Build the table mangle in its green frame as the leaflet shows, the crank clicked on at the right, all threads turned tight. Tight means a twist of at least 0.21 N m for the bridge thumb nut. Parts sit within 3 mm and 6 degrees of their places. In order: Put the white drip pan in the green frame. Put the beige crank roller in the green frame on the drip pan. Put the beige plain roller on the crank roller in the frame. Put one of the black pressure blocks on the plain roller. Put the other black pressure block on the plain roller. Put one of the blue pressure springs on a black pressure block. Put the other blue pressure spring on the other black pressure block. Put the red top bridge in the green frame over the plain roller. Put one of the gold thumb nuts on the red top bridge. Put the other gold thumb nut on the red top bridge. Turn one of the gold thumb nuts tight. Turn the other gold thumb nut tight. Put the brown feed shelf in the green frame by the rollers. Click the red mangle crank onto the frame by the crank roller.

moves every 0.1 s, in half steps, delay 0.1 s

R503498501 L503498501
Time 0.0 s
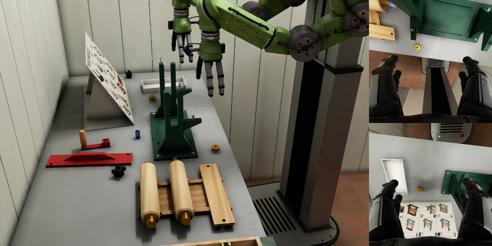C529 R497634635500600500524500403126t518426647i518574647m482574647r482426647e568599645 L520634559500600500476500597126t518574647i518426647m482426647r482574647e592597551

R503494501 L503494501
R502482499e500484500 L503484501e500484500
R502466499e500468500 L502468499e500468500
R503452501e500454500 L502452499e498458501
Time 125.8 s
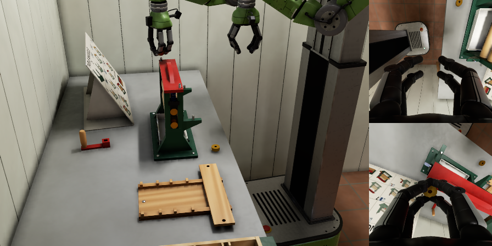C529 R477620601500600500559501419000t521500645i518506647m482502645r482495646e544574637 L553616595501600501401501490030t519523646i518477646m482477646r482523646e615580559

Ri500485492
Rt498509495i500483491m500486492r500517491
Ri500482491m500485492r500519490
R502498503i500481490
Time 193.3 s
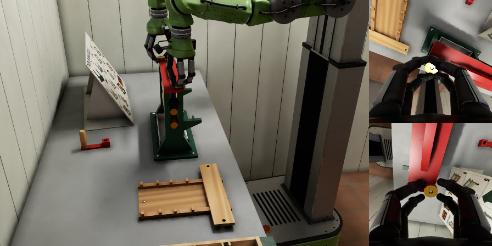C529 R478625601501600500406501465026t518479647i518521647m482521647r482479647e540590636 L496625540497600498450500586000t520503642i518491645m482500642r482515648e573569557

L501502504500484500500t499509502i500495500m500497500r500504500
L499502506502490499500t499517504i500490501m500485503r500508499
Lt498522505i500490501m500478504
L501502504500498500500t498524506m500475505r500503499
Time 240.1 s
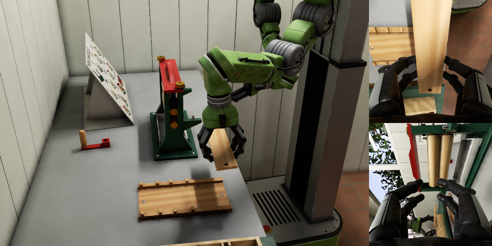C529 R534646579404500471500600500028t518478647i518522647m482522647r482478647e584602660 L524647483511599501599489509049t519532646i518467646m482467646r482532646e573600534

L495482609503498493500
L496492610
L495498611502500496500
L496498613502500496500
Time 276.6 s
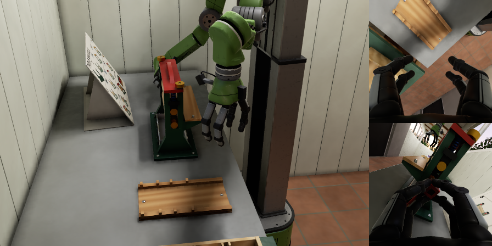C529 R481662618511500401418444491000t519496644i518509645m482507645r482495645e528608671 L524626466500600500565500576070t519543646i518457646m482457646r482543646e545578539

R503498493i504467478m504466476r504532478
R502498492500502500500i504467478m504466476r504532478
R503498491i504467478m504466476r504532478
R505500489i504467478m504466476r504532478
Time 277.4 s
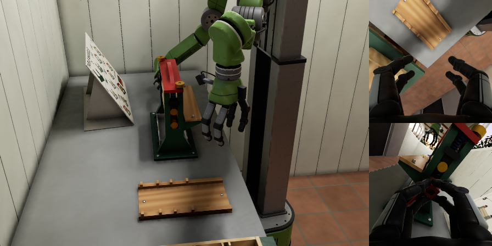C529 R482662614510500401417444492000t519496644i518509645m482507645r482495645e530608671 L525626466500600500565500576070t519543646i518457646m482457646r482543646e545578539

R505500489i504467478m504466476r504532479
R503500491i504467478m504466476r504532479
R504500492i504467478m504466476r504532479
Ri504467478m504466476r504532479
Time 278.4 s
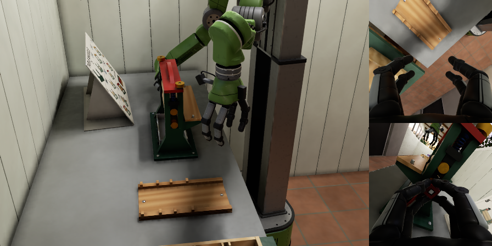C529 R482662611510500400417444492000t519495645i518509645m482507645r482495645e531608670 L524626466500600500565500576070t519543646i518457646m482457646r482543646e545578539

R503500483i504467478m504466476r504532479
R504500481i504467478m504466476r504532479
R504500481t500522486m500466477r500533476
R504500481
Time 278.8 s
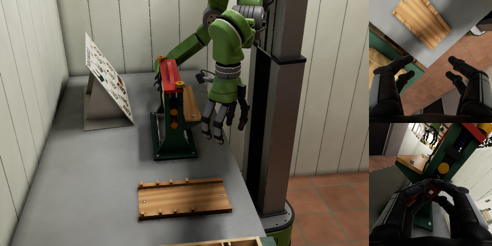C529 R482662611510500400417444492000t519495645i518509645m482507645r482495645e531608670 L524626467500600499565501576070t519543646i518457646m482457646r482543646e545578539

hold
R504500485
R504500492
R503500501
R503500505
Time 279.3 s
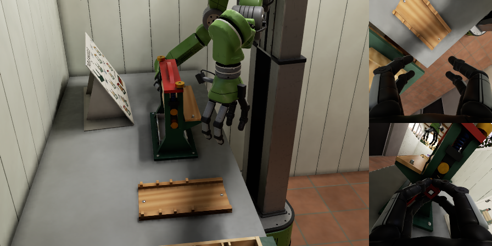C529 R482662611510500400417444492000t520496644i518509644m482507645r482495645e531608670 L524626467500600499565500576070t519543646i518457646m482457646r482543646e545578539

R502500511
R502500513
R502500513
hold
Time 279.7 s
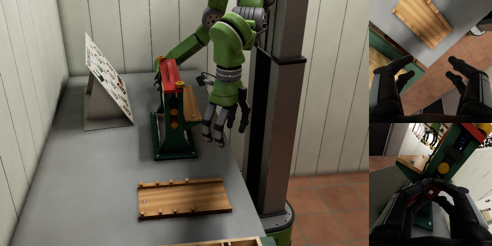C529 R482662611510500401417444491000t520496644i518509645m482507645r482495645e530608670 L525627465500600500565500576070t519543646i518457646m482457646r482543646e545578539

hold
hold
R503500508498500511500
R501500504497500524500
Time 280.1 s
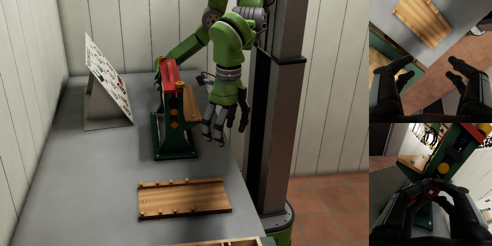C529 R482662611510500401417444491000t520496644i518509645m482507645r482495645e530608670 L525626465500600500565500576070t519543646i518457646m482457646r482543646e545578539

R501500502497498528500
R503500501497498528500
R503500501499500520500
hold
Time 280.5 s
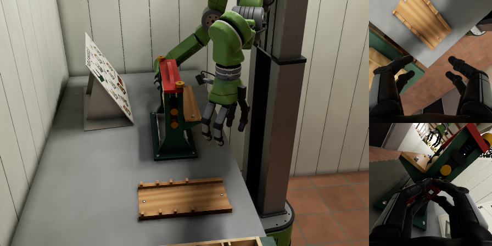C529 R482662611511500401429430493000t521497644i518509645m482506645r482494645e530608671 L524626466500600500565500576070t519543646i518457646m482457646r482543646e545578539

hold
hold
R503500501t498515491i500473485m500474484r500527484
Rt499505497i500490496m500491496r500510496
Rt500499500i500501500m500501500r500499500
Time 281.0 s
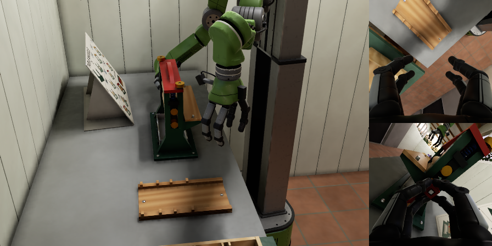C529 R482662611510500401431428493000t521497644i518509645m482506645r482494645e530608670 L524626466500600500565500576070t519543646i518457646m482457646r482543646e545578539

Rt500499500m500501500
Rt500499500i500501500m500501500r500498500
Rt500498500i500501500m500501500r500498500
Rt499493500i500505500m500505500r500493501
Rt498483501i500513500m500514500r500484501
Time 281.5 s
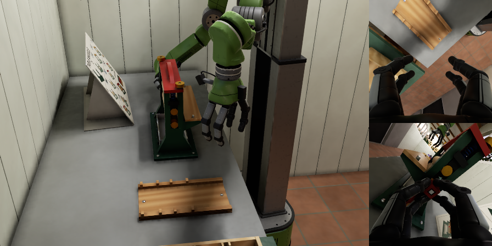C529 R482662611510500401431428493004t521494644i518513646m482510646r482492644e530608670 L524626466500600500565500576070t519543646i518457646m482457646r482543646e545578539

Rt498482502i500518501m500519501r500478502
Rt499488502i500511501m500512501r500477502
Ri500502501m500505501r500480502
Rr500484502
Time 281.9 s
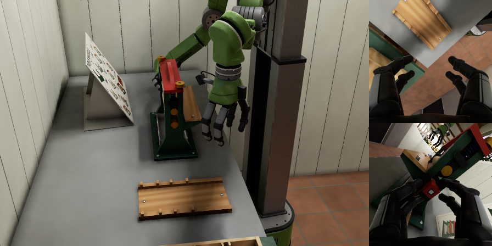C529 R482662611510500401431428493037t519476646i518528646m482526646r482476645e530608670 L525626466500600500565500576070t519543646i518457646m482457646r482543646e545578539

R502500503i500497500m500499500
R500500522r500491502
R496498545499502498500r500496502
R485492565500508500500r500507501
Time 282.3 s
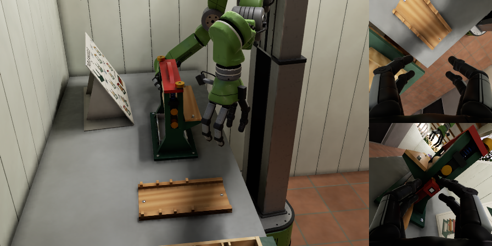C529 R482662616510500400431428493034t519475647i518525647m482525647r482463647e529608671 L525626466500600500565500576070t519543646i518457646m482457646r482543646e545578539

R476486573500514500500r500511500
R470482575498518501500r500510499
R468480571498520501500
R471482562500518500500
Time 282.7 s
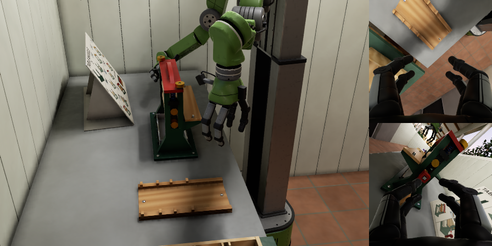C529 R476660629499500400431428501034t519475647i518525647m482525647r482473647e530608671 L525626466500600500565500576070t519543646i518457646m482457646r482543646e545578539

R476486551500514500500
R487492530
hold
hold
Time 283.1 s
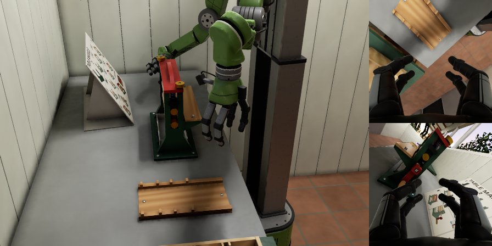C529 R472657637491500400431428506034t519475647i518525647m482525647r482474647e529608672 L525626466500600500565500576070t519543646i518457646m482457646r482543646e545578539

R501498502
hold
hold
hold
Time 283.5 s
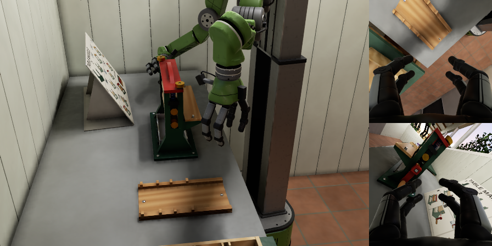C529 R472657637491500400431428506034t519475647i518525647m482525647r482474647e529608672 L525626466500600500565500576070t519543646i518457646m482457646r482543646e545578539

hold
hold
hold
hold
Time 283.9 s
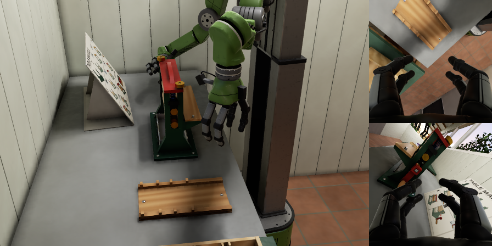C529 R472657637491500400431428506034t519475647i518525647m482525647r482474647e529608672 L525626466500600500565500576070t519543646i518457646m482457646r482543646e545578539

done
